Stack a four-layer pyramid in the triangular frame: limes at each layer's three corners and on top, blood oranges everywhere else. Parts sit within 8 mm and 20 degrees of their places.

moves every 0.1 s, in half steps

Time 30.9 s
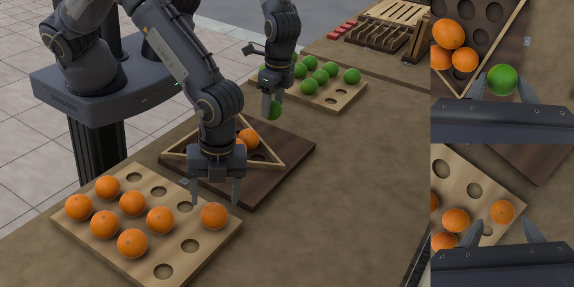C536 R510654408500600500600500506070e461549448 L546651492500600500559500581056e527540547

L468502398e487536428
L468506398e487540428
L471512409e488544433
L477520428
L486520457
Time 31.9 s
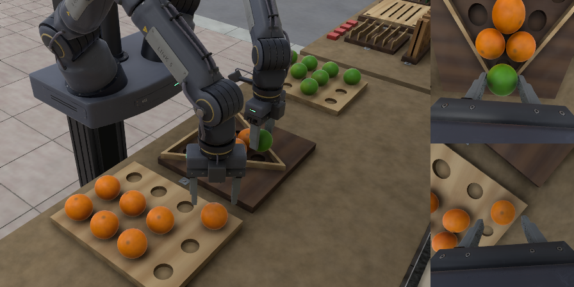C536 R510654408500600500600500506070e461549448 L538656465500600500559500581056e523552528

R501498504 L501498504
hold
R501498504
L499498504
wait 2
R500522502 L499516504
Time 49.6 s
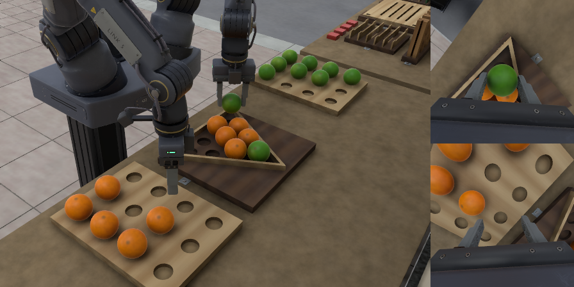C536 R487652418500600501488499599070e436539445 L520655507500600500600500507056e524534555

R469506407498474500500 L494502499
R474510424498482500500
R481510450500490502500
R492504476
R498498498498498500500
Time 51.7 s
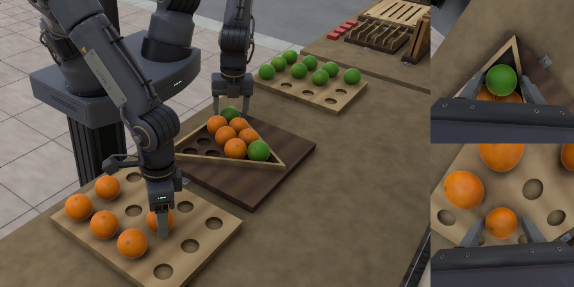C536 R482666404500600500476500597070e437550435 L520665507500600499600500507070e526540547

hold
hold
hold
hold
hold
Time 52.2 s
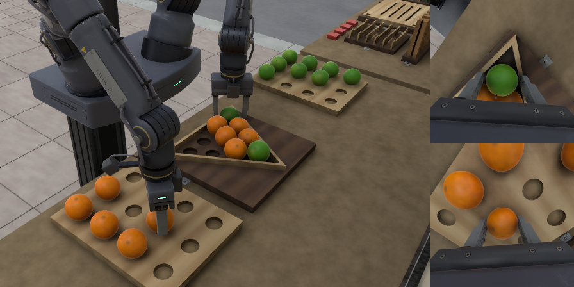C536 R482666404500600500476500597056e437550435 L520665507500600499600500507070e526539547

R500494502 L500494502
R499470504 L501466504
R504444513 L504438511500498500500
R515436541 L516432542500488500500
R525442570 L532444577500476500500
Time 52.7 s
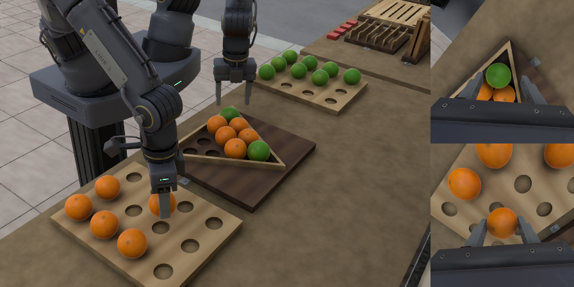C536 R484656409500600500476500597056e435545439 L522654512500600500599500512070e524534557

R534460590 L544466600500470500500
R539474597 L548482609500468500500
R538488599 L548494609500466500500
R538494601 L550498611502466500500
R538496601 L548500611502466500500
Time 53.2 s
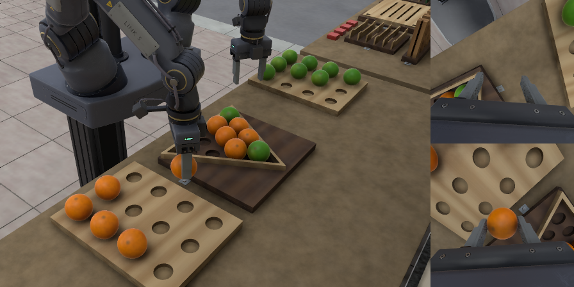C536 R494651434500600500476500597056e440537448 L535651539500600500592500540070e520528580

R538498601 L548500611500468500500
R538498601 L548500611500468500500
R538500601 L548500609500468498500
R538504601 L548502611502466498500
R535508594 L545504606502468500500
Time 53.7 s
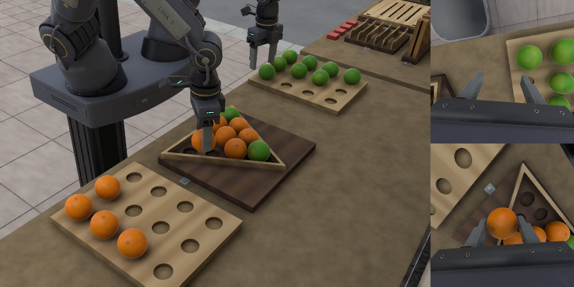C536 R504652459500600499476500597056e450535457 L547651567500600500576500565070e515527594

R530516579e545510521 L541508593502474500500
R522522557 L531510571500484498500
R509516530 L517508540500492498500
L505502515
R498498500 L498498502
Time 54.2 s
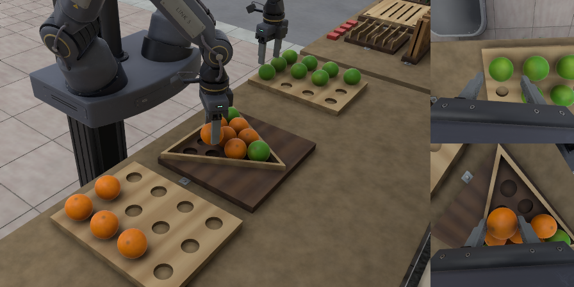C536 R508655469500600500476500597056e458537461 L553653580500600500569500573070e516528597

hold
R498502500 L498498500
R498520500
R498538498
R498544498
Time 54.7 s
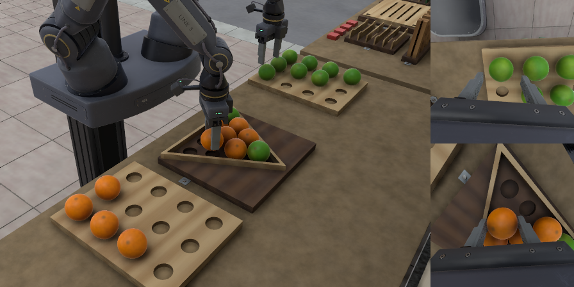C536 R508661469500600500476500597056e460539460 L553653580500600500569500573070e516528597

R500536500
R500522500
R500510500500500498514
R500504500
hold
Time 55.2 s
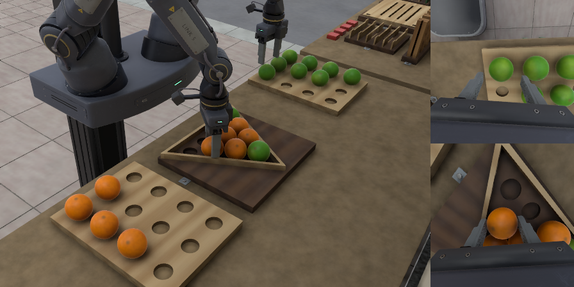C536 R508666469500600500476500597063e464542460 L553653580501600500569500573070e516528597

hold
hold
hold
R498494500
R498468500
R493442497500502500500
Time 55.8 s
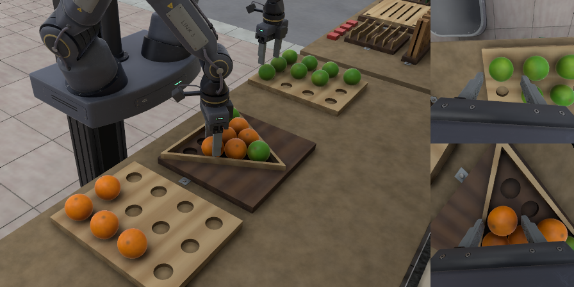C536 R509661469501600500476500597070e463541460 L553653580500600500569500573070e516528597

R467436480500506500500
R438444460500510500500
R417462444500514500500
R410480438500516500500
R408494438500516502500
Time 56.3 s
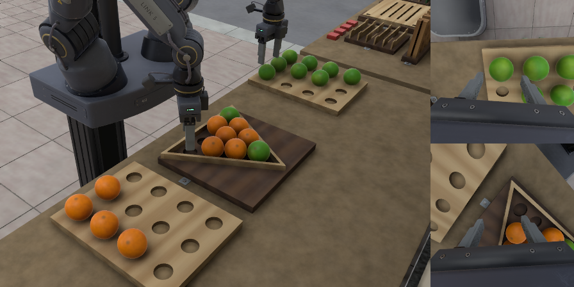C536 R492651457501600500487500599070e444532458 L553653580500600500569500573070e516528597

R408498438500516502500
R408500438500516500500
R408500438500516500500
R406500435500516500500
R406500435500516500500
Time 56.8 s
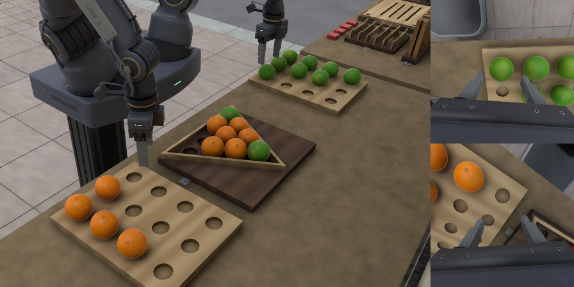C536 R468651441501600500501500600070e426529456 L553653580500600500569500573070e516528597

R410502436500514500500
R410504438500514502500
R424508449498512502500
R440510460498508500500
R464508477500504500500
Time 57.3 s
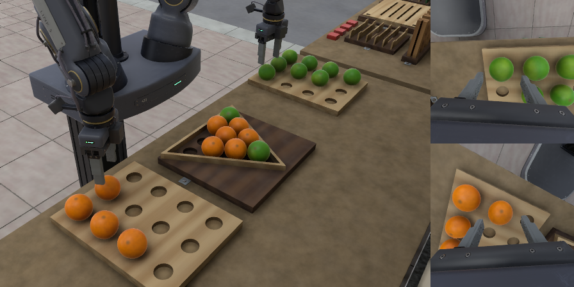C536 R449654427501600500511500599070e417529455 L553653580501600500569500573070e516528597

hold
hold
hold
hold
hold
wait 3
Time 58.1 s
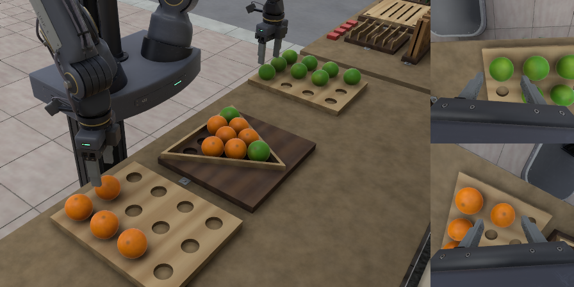C536 R449654427500600500511500599070e416529455 L553653580501600500569500573070e516528597

R500526502
R499550504
R497558504
R498544502
R498528502
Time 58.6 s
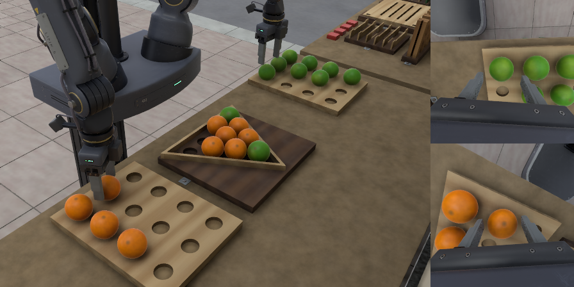C536 R449665427500600500511500599070e422534448 L553653580501600500569500573070e516528597

R500516502
R500506502
hold
hold
R498498502500500500484
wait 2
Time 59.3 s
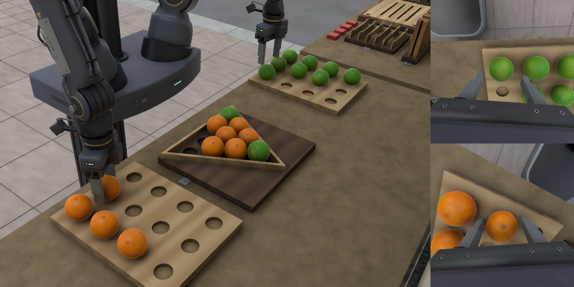C536 R449666428500600500511500599070e424536446 L553653580501600500569500573070e516528597

hold
hold
hold
R500494500
R503468505
R510442512
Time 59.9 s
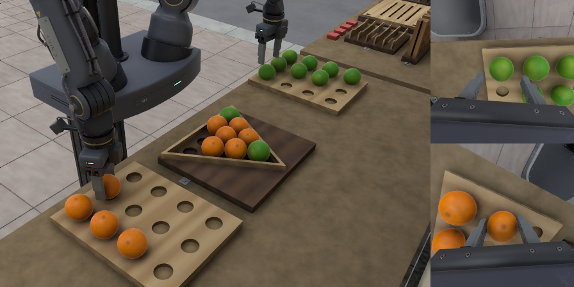C536 R449664428500600500511500599056e423534448 L553653580501600500569500573070e516528597

R530432534
R552442559
R569460576
R574478581
R574492583500500500500
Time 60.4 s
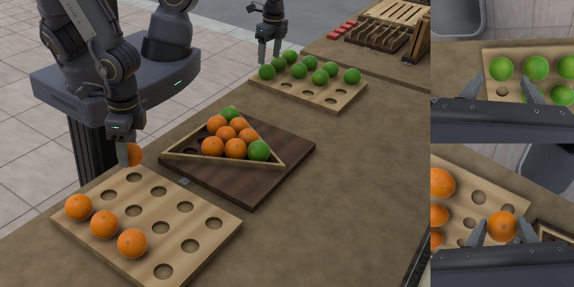C536 R462652442500600500511500599056e423528458 L553653580501600500569500573070e516528597

R578498584
R575500586
R574498583
R576498584
R576500584
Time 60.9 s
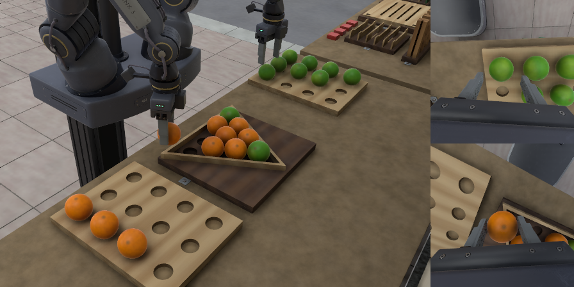C536 R482652464500600499511501599056e439528463 L553653580501600500569500573070e516528597

R576504582
R574508581
R560518568
R543524551
R523518527
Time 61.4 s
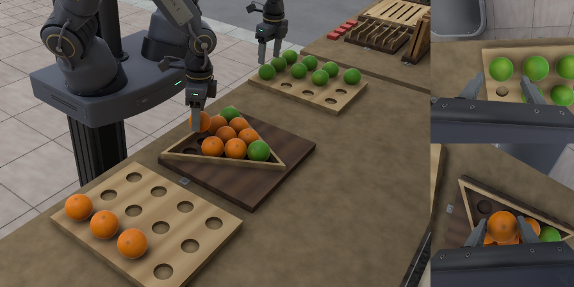C536 R499655482500600500511501599056e457532470 L553653580501600500569500573070e516528597

hold
R498498500
hold
hold
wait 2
R496498497
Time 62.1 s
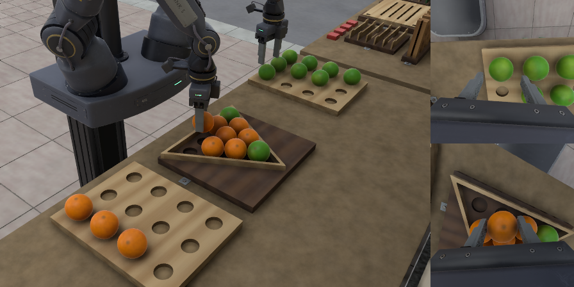C536 R501656483500600500511500599056e458533471 L553653580500600500569500573070e516528597

hold
hold
hold
R496518501 L496524499
R496538501 L496548497
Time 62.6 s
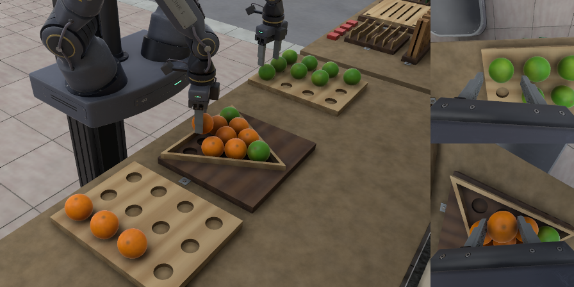C536 R500659483500600500511500599056e459533471 L553656580501600500569500573070e518528597

R498544500 L496558497
R500534500 L498546500
R500520500 L496528499500500500500
R500510500 L496514499
hold
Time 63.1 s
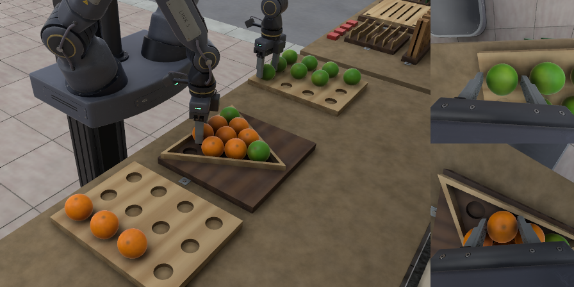C536 R501665483500600500511500599056e466537472 L553665579500600500569500573070e528534593

R498500500
hold
R498498500500500500505 L498498500500500500483
hold
hold
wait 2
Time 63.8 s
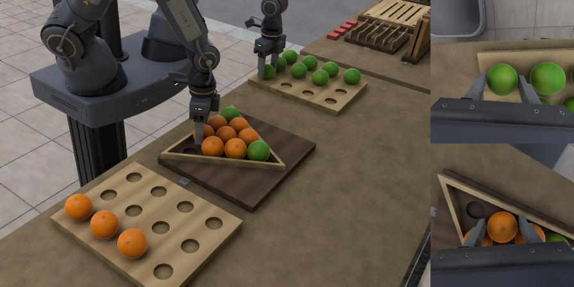C536 R501665483500600500511500599061e466537471 L553666579500600500569500573057e528534593

hold
R496484499 L496482497500498500500
R496456499 L493452493
R487438483500500500509 L483432472500492500500
R470436454 L464434442500482500500
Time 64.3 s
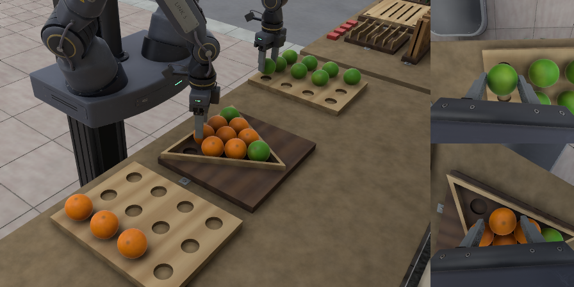C536 R500658482500600500511500599070e459533470 L552658577500600500567500574056e521530595

R455452424 L451452413500476500500
R448472409 L445470402500474500500
R447488404 L444484400500472500500
R443496404 L442492399500472500500
R443498404 L440494399500472500500
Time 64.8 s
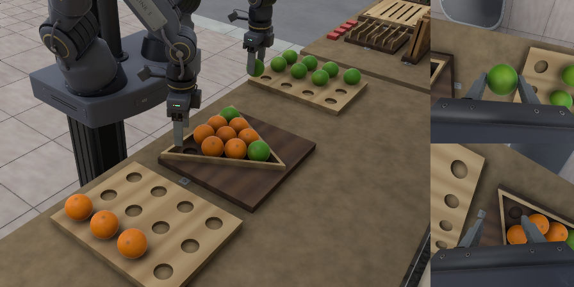C536 R488651460500600500511500599070e441530461 L539651553500600500548500588056e515525587

R443500402 L440494397500472500500
R445500404 L442494397498474500500
R445500404 L442496397498474500500e503504431
R445498402 L440496399498472502500e497506428
R443500404 L442494397498472502500e488506422
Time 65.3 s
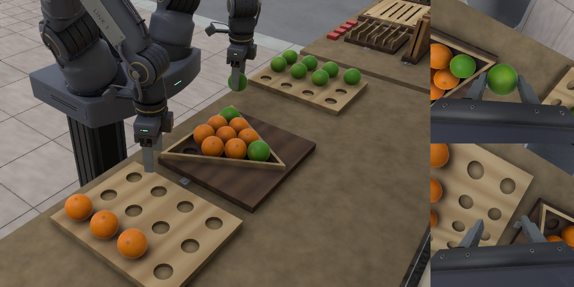C536 R474651435500600500511500599070e429531454 L524650527500600501526499596056e515526569

R445500406 L444494400500472500500e480508421
R447500406 L443494402500474500500
R447500404 L444496400498474500500
R447502406 L443496402498474500500
R449506415 L442496399498472500500
